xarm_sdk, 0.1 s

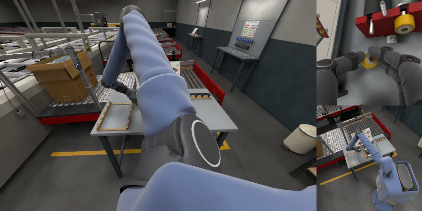R 452 -895 48, -49 -50 -71, -30 87 -40, 13, tips 0 -19 175, 15 6 172, -15 26 179. Base. Head -74 37. Camera 80 -92 653, 22 -77 -60, -96 -28 0
arm.set_servo_cartesian([451.8, -894.9, 48.2, -151.0, -35.2, -178.4])
arm.set_gripper_position(71)
arm.move_thumb(0.0, -19.1, 175.2)
arm.move_index(15.2, 6.4, 172.4)
arm.move_middle(-15.2, 25.7, 179.0)
base.move(0.0, 0.0, 0.0)
head.move(-73.8, 36.7)

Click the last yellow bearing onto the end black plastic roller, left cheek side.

arm.set_servo_cartesian([451.4, -895.7, 50.9, -144.5, -26.1, -198.8])
arm.set_gripper_position(1)
arm.move_thumb(0.0, 1.4, 166.3)
arm.move_index(15.2, 2.2, 171.1)
arm.move_middle(-15.2, -2.6, 168.0)
